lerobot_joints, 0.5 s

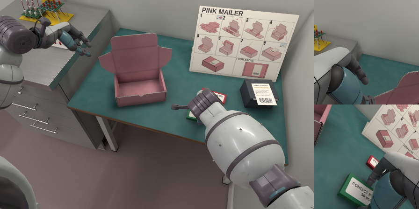R joints 26 67 -40 108 26 -54 51, 589 -460 21, 0 -14 -99, 100 -9 1, 33, tips 21 19 153, 22 91 155, 9 54 89. L joints 29 15 -21 121 14 -80 66, 661 33 227, 23 -58 -78, -93 -37 0, 17, tips 22 -32 153, 23 -84 155, 9 -54 93. Torso joints 550. Base. Camera 103 -372 740, 56 12 -82, 21 -98 0
{"right_j1.pos": 26.0, "right_j2.pos": 67.0, "right_j3.pos": -40.3, "right_j4.pos": 108.0, "right_j5.pos": 25.8, "right_j6.pos": -53.5, "right_j7.pos": 50.8, "right_grip.pos": 28, "right_thumb_x.pos": 21.0, "right_thumb_y.pos": 18.9, "right_thumb_z.pos": 153.1, "right_index_x.pos": 21.9, "right_index_y.pos": 90.6, "right_index_z.pos": 154.7, "right_middle_x.pos": 8.7, "right_middle_y.pos": 53.8, "right_middle_z.pos": 89.3, "left_j1.pos": 28.6, "left_j2.pos": 15.4, "left_j3.pos": -21.3, "left_j4.pos": 121.5, "left_j5.pos": 13.7, "left_j6.pos": -79.7, "left_j7.pos": 66.1, "left_grip.pos": 14, "left_thumb_x.pos": 21.6, "left_thumb_y.pos": -32.3, "left_thumb_z.pos": 153.0, "left_index_x.pos": 22.8, "left_index_y.pos": -84.1, "left_index_z.pos": 154.8, "left_middle_x.pos": 8.6, "left_middle_y.pos": -54.5, "left_middle_z.pos": 93.1, "t1.pos": 549.7, "forward.pos": 0.0, "left.pos": 0.0, "turn_left.pos": 0.0}

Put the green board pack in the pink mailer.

{"right_j1.pos": 26.6, "right_j2.pos": 68.7, "right_j3.pos": -39.8, "right_j4.pos": 109.7, "right_j5.pos": 27.8, "right_j6.pos": -53.7, "right_j7.pos": 49.6, "right_grip.pos": 14, "right_thumb_x.pos": 22.1, "right_thumb_y.pos": 29.6, "right_thumb_z.pos": 152.2, "right_index_x.pos": 22.8, "right_index_y.pos": 80.8, "right_index_z.pos": 153.7, "right_middle_x.pos": 8.7, "right_middle_y.pos": 54.2, "right_middle_z.pos": 82.8, "left_j1.pos": 28.6, "left_j2.pos": 15.5, "left_j3.pos": -21.3, "left_j4.pos": 121.6, "left_j5.pos": 13.7, "left_j6.pos": -79.7, "left_j7.pos": 66.1, "left_grip.pos": 14, "left_thumb_x.pos": 21.4, "left_thumb_y.pos": -32.1, "left_thumb_z.pos": 153.0, "left_index_x.pos": 22.9, "left_index_y.pos": -83.9, "left_index_z.pos": 154.7, "left_middle_x.pos": 8.8, "left_middle_y.pos": -54.4, "left_middle_z.pos": 93.4, "t1.pos": 549.7, "forward.pos": -0.1, "left.pos": 0.0, "turn_left.pos": 0.0}
